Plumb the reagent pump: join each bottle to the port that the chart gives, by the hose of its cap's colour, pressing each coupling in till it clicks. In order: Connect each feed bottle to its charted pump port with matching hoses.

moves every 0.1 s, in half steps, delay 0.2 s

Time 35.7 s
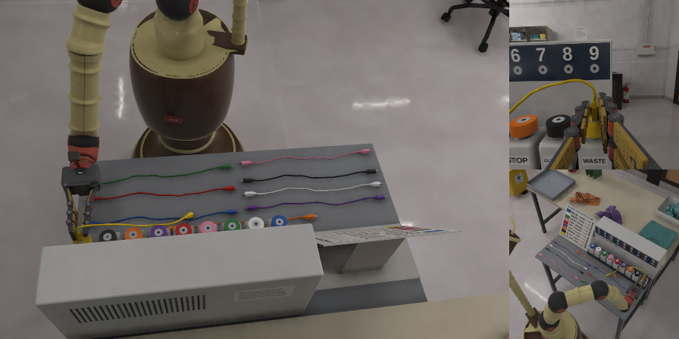C555 R416759382517498402402499483014e424665492

hold
hold
hold
R501494508
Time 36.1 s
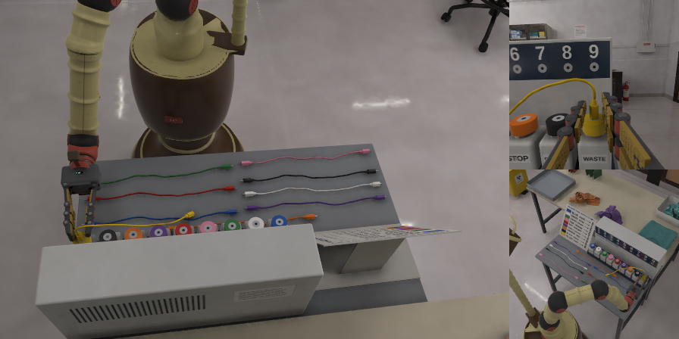C555 R416759382517499401401499483027e424665492

R497494532
R494490564500500502500
R497486592501498510500
R502484605502494522500
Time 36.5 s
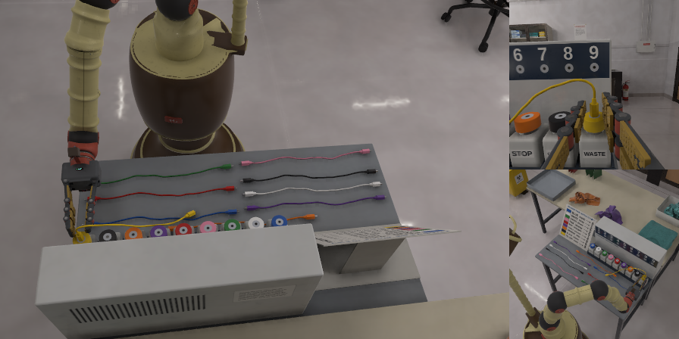C555 R415758389517499401401499483027e423662496

R509482593506486547500
R515484574508480567500
R523484558505472575500
R527486551505466575500
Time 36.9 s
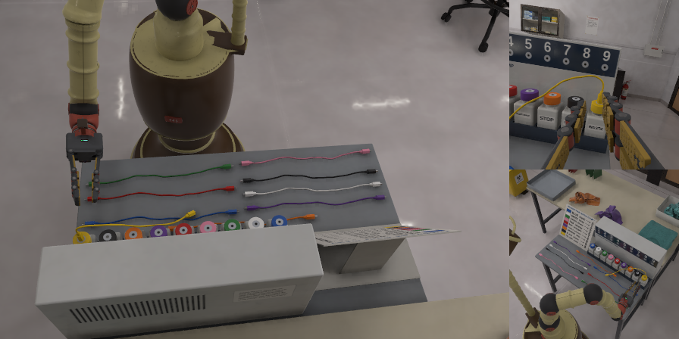C555 R417755410525512404411463472027e423651509

R530482543503460573500
R533480537499456570500
R533482533496452568500
R533482529494448564500
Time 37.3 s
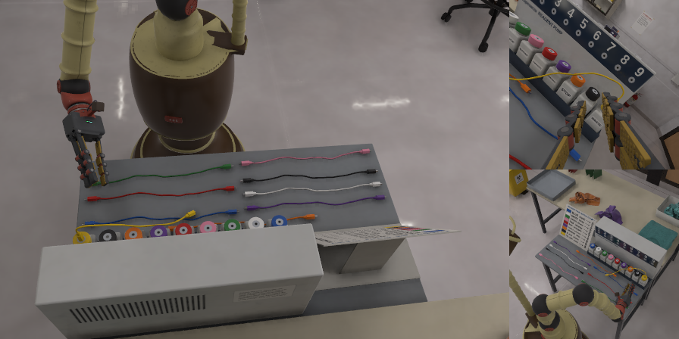C555 R423752418539528412446429454027e427641520

R536482524494444562500
R536484522492442560500
R536486520489440555500
R536488518487438553500
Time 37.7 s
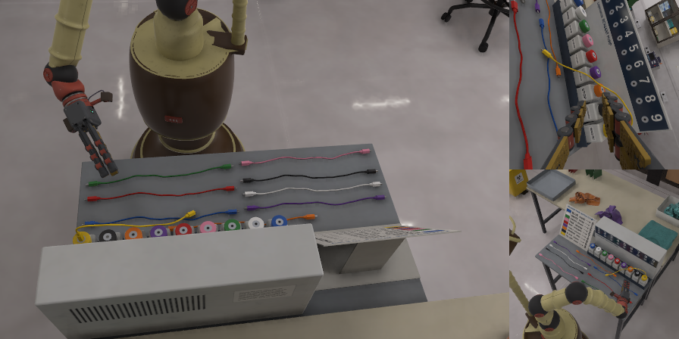C555 R430749424554545429503415448027e432635525

R537492516485436551500
R537492516485434549500
R537496516486432545500
R535496511484432543500
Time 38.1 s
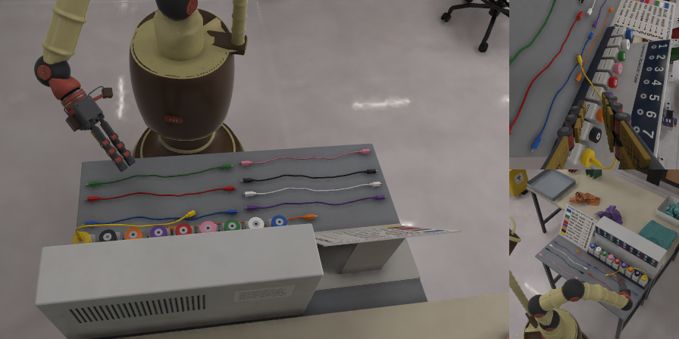C555 R439747427563563454560423476027e436632525

R535500511482432540500
R535500509482430540500
R535500509482430538500
R533502507482430536500
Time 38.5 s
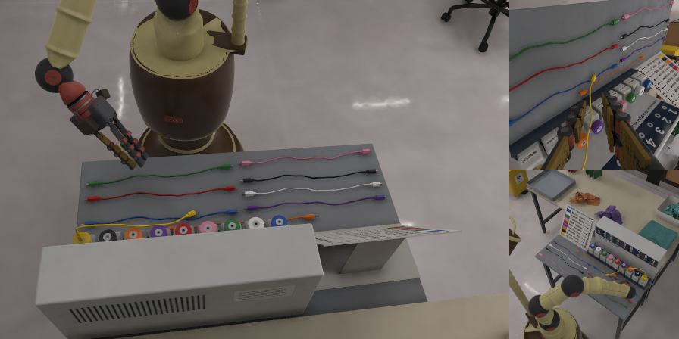C555 R447748429559578477581445522027e440631522

R534504505485430535500
R534506503485430535500
R534508503483430535500
R532508503483430535500
